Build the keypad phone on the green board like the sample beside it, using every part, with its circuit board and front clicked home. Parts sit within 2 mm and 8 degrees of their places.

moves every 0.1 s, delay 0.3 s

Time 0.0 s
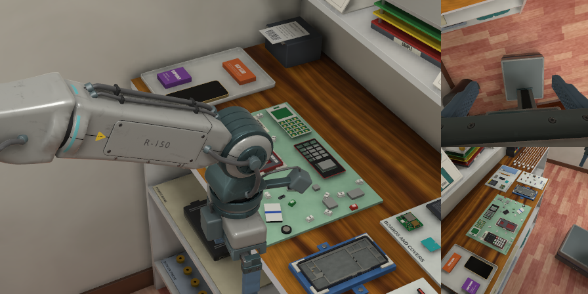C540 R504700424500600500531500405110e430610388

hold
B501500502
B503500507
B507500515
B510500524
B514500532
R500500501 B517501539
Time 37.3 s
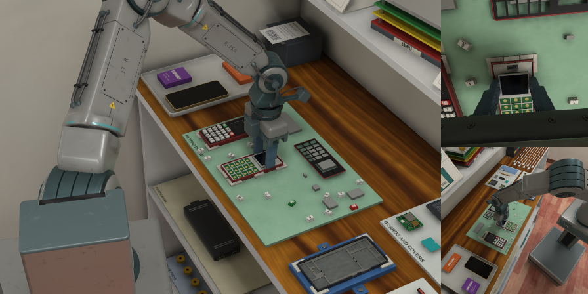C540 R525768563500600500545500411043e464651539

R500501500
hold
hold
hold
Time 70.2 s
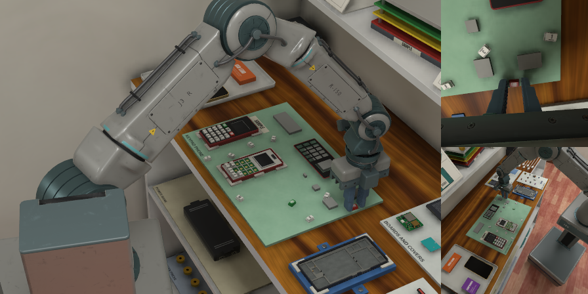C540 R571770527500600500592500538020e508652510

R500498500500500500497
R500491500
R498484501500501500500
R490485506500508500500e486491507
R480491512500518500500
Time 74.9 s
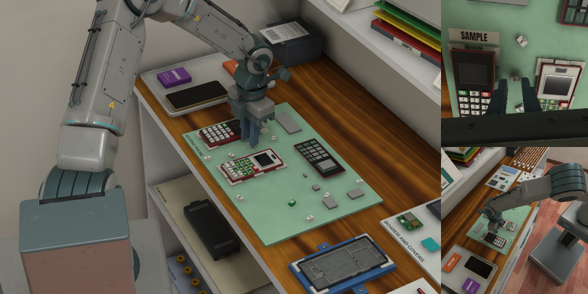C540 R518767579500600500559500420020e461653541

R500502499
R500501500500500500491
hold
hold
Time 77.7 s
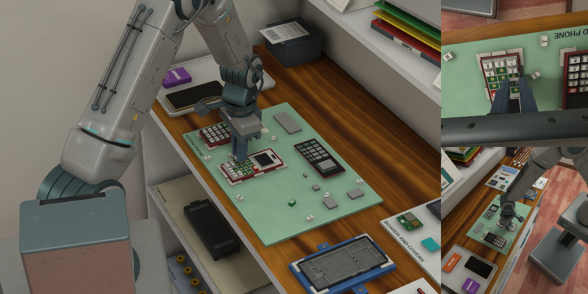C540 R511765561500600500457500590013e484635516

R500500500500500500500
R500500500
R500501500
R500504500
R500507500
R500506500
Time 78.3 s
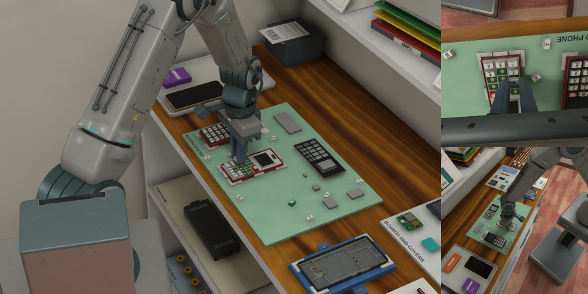C540 R511765561500600500455500589013e484636516

R500504500
R500502500
R500501500500500500507
hold
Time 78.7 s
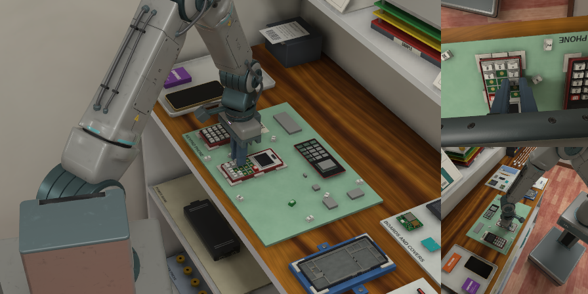C540 R511768561500600500455500589013e485637517

hold
hold
R500499500
R500495500
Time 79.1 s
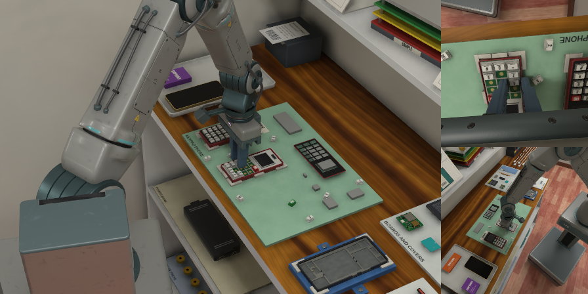C540 R511768561500600500455500589020e485637517

R501491501500501500500
R507490508500507500500
R514492516500514500500
R523496526500522500500
R530498534500529500500
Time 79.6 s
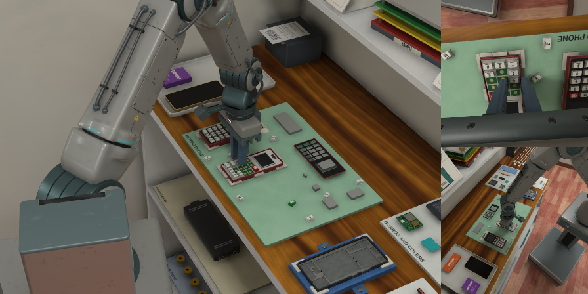C540 R511766562500600500456500590020e485636516

R533501538500533500500
R532503538500532500500
R525505530500525500500
R518507520500518500500
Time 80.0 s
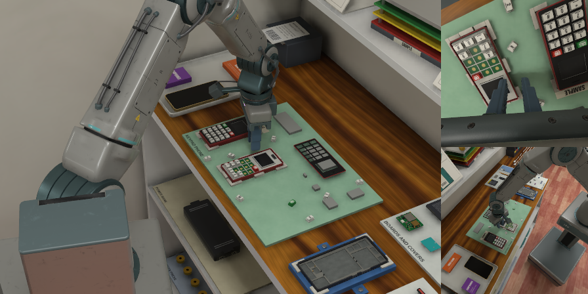C540 R521764573500600500489500599020e486641521

R509506510
R503504504501503499500
hold
hold
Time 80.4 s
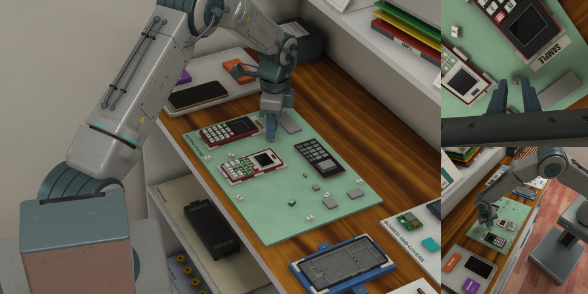C540 R531766584500600500523501597020e488652530

R500500500500500500500
hold
R500501500
R500505500
R500509500
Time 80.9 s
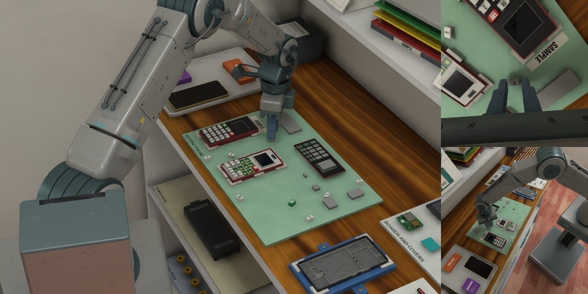C540 R531767585500600500524500597020e488654530

R500508500e499505504
R500505499e498503504
hold
R500501500500500500491
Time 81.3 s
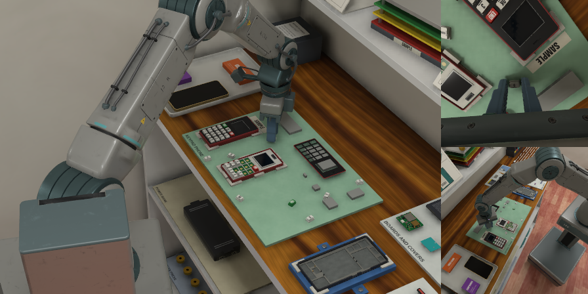C540 R531769585500600500524500597020e489655531

hold
hold
R500500500500500500497
R500498500
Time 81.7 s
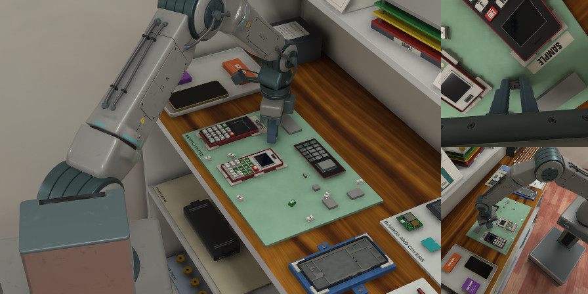C540 R531770585500600500524500597013e488656532

R500491500500500500497
R499484499500502500500
R497485495500511500500
R494492490500523500500
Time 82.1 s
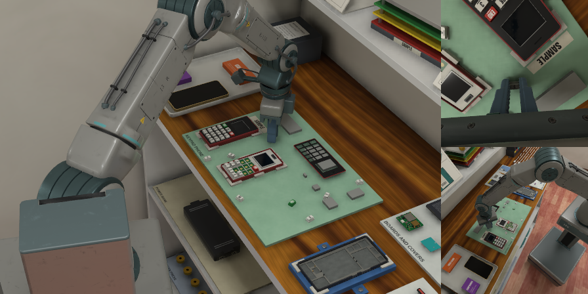C540 R531770585500600500524500597013e488656532

R491496483500539500500
R488497477500550500500
R487497474500556500500
R487498474500557500500
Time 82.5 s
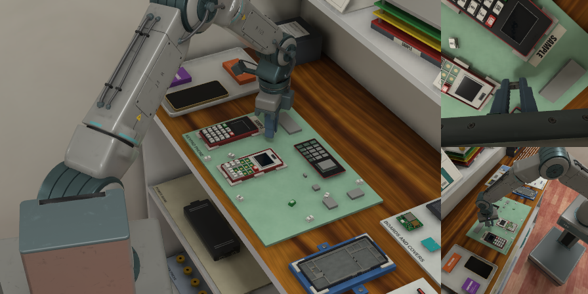C540 R530765582500600500545500589013e486651530

R487499475500557500500e475490503
R486499475499557500500
R486499474499557500500
R487499474500557500500
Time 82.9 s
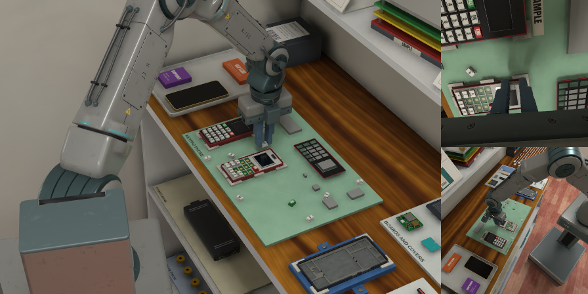C540 R524764571500600500595500530013e477645530

R487500474500557500500
R487502476500555500500
R490503481500544500500
R493503486500531501500e489501504
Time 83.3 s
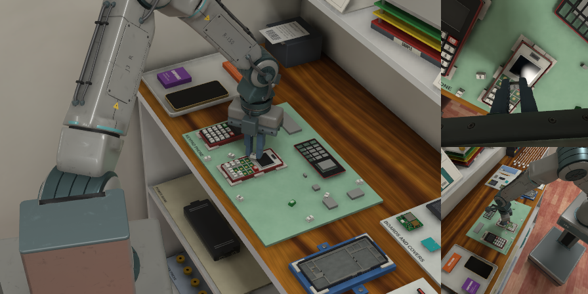C540 R519763561500600500587500451013e467641531

R497503492500516501500e494503504
R499503497e498503503
R500502500e501501501
Re501500500
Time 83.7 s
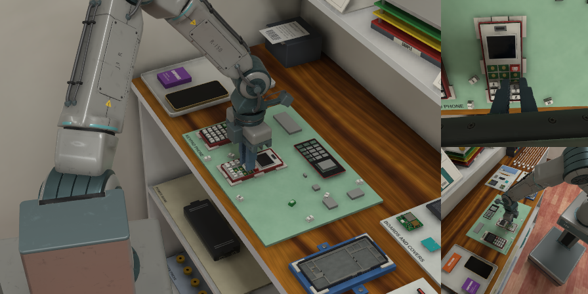C540 R515765553500600500546500411013e461640531

hold
hold
R500504500
R500507499
R500508499
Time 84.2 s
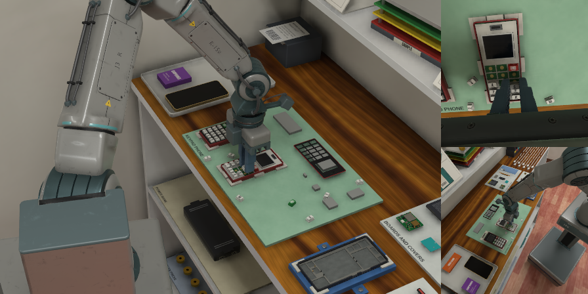C540 R515765553500600500545500411013e461641532

R500505500
hold
R500500500500500500507
hold
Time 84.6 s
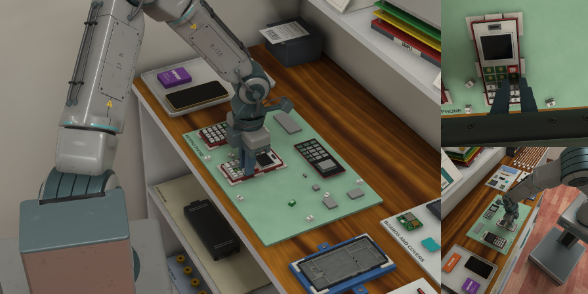C540 R515768553500600500545500411013e462642533

R500499500
R500495500
R501491500500500500495
R510490496500496500500
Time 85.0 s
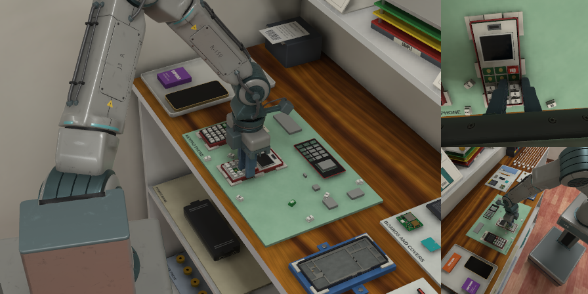C540 R515768553500600500545500411020e462642533

R521491492500491500500
R537494487500485500500
R548496483500480500500
R554498480500478500500
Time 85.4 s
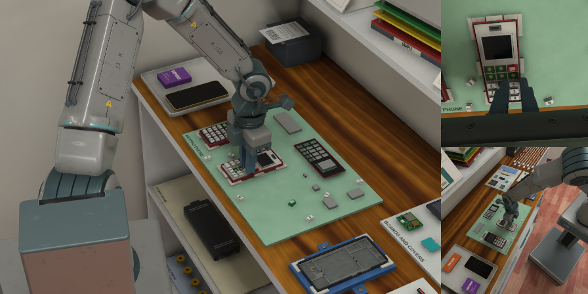C540 R516765553500600500547500412015e462641532

R554500480500478500500
R553503481500478499500
R551505482500479499500
R541506485500483500500
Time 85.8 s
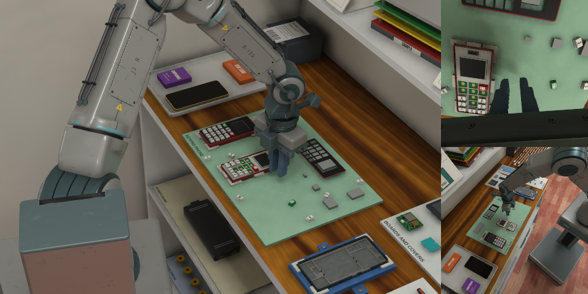C540 R534763546499600500568500427015e476642528

R528507489500488500500
R513506495
R504504499500498499500
R500502501
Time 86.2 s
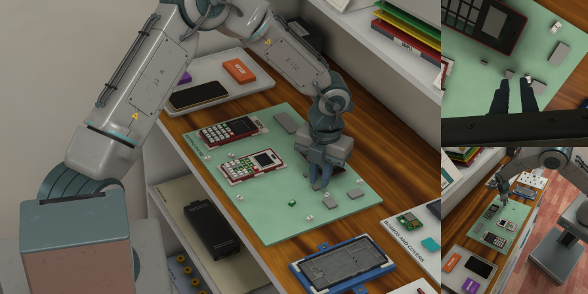C540 R555765539500600500586500449015e492648523

hold
hold
hold
R500504500
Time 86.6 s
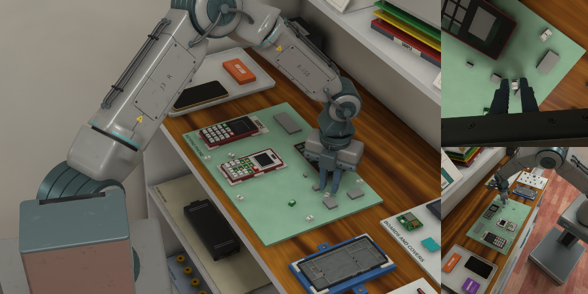C540 R558767538500600500589500454015e495650522

R500508500e502506504
R500508500e502506504
R500505500e501504502
Re501502501
R500501499500500500493
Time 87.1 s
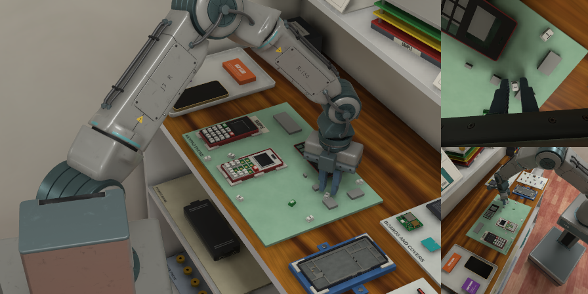C540 R558769538500600500589500454015e495651523

R500500500
hold
R500499500500500500497
hold
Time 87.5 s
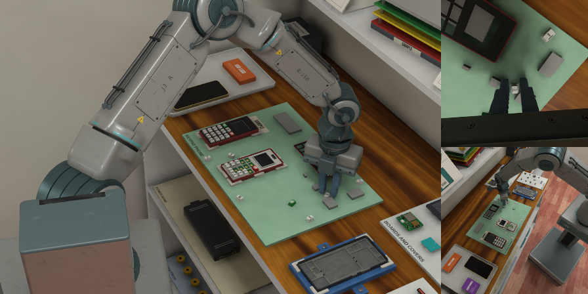C540 R558770538500600500589500454009e496652524

hold
R500499500
R500492500
R498484501500499500500
R489485504500493500500
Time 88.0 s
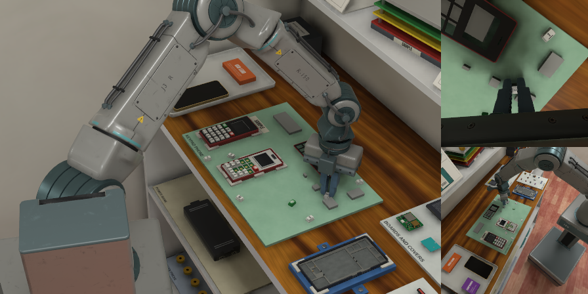C540 R558770538500600500589500454007e496652524

R478490509500486500500
R465494516500478500500
R455495521500471500500
R448497523500468501500
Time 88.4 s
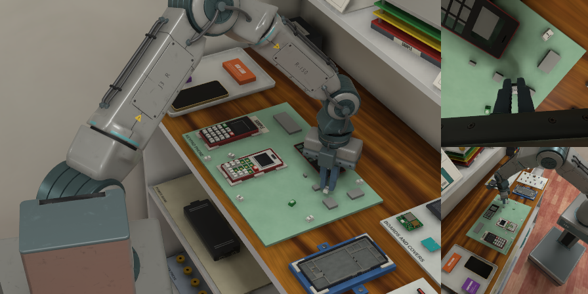C540 R557765538500600500591500458007e493648523

R448499523500467501500
R448500523500467500500
R450501522500468500500
R460502518500474500500
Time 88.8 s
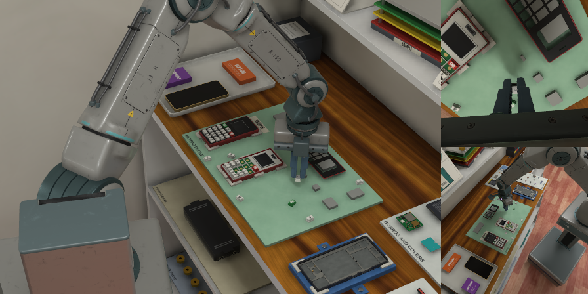C540 R537763547500600500600500500007e482639522

R473504512500482500500
R486504506500491500500
R495504502
hold
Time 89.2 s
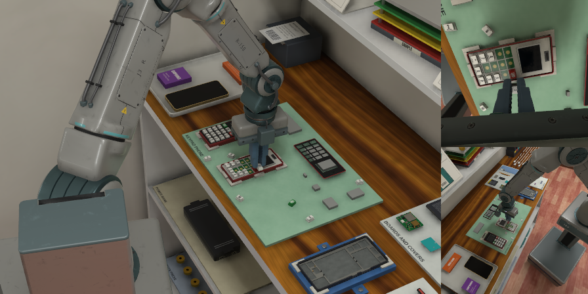C540 R518764555500600500591500540007e475636522

hold
hold
hold
R500502500
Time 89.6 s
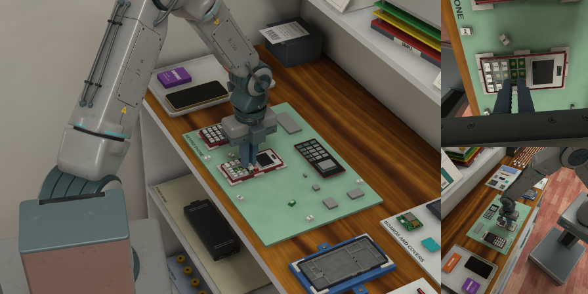C540 R516765556500600500589500545007e475636523

R500505500e499503504
R500505500
R500504500
hold
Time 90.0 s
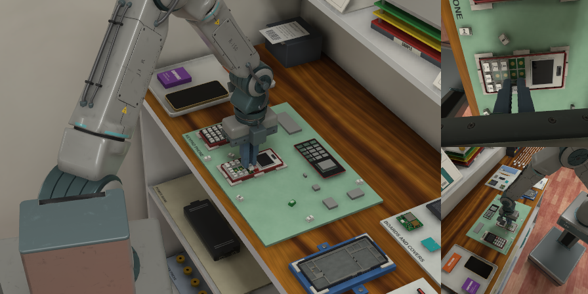C540 R516766556500600500589500545007e475637523

hold
hold
R499499500
R500498500
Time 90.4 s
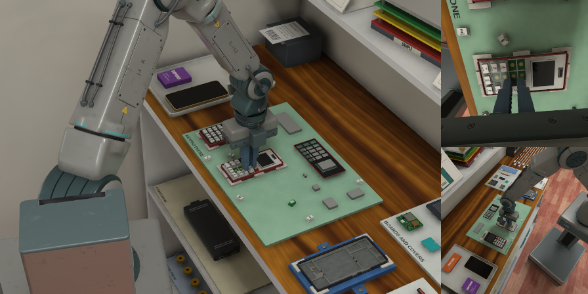C540 R516767556500600500589500545007e475638524

R500499500
R500501500
hold
hold
hold
